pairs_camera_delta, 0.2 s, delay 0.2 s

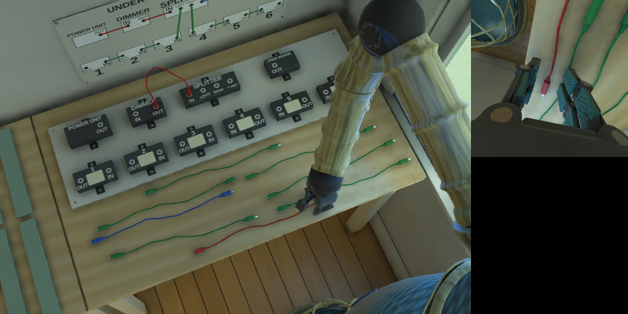R 235 125 1602, 5 33 94, -38 -87 33, 40. Camera 1571, 0 -35 -94

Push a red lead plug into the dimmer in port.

position x=+0 y=+4 z=+9 rotation rx=+0.1 ry=-0.1 rz=+0.0 grip=-40
